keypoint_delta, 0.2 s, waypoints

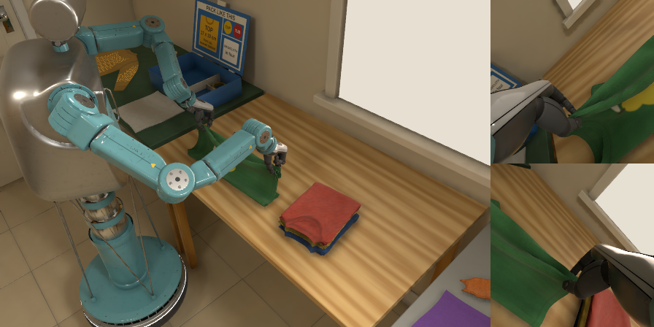R 36 883 1019, -7 99 -7, 72 10 68, 0, tips 16 39 123, 16 57 124, 6 45 63. L -216 883 1288, -8 99 -7, -74 -11 -67, 0, tips 15 -38 122, 16 -58 124, 6 -45 63. Base. Camera 989, -4 64 77, 100 7 0

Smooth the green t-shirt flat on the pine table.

R504507505498500497505501503t501505498i501494498m500500500 L505507506500501499500501499t500497499i500503499m500501501
